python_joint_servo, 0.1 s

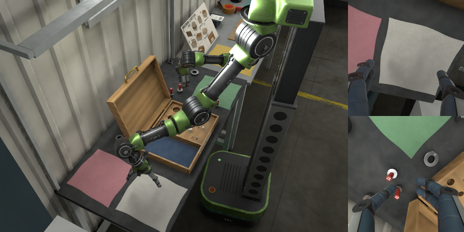R joints -26 -3 102 -38 -88 -107, 452 -114 122, 0 0 -100, -64 76 0, 40, tips 0 -29 145, 12 28 147, -12 28 146. L joints 41 33 50 -27 -113 -45, 442 594 105, 0 0 -100, -100 0 0, 126, tips 0 75 145, 12 -74 147, -12 -74 147. Torso joints 812. Base. Camera 84 1294 1357, 20 -66 -73, -96 -29 0
right.servo_j([-0.456, -0.054, 1.788, -0.670, -1.541, -1.862])
right.gripper.move(0.040)
right.move_thumb(0.000, -0.029, 0.145)
right.move_index(0.012, 0.028, 0.147)
right.move_middle(-0.012, 0.028, 0.146)
left.servo_j([0.712, 0.570, 0.879, -0.473, -1.972, -0.782])
left.gripper.move(0.126)
left.move_thumb(0.000, 0.075, 0.145)
left.move_index(0.012, -0.074, 0.147)
left.move_middle(-0.012, -0.074, 0.147)
torso.move(0.812)
base.move(0.000, 0.000, 0.000)

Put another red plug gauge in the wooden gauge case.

right.servo_j([-0.352, -0.037, 1.742, -0.657, -1.453, -1.924])
right.move_index(0.012, 0.029, 0.146)
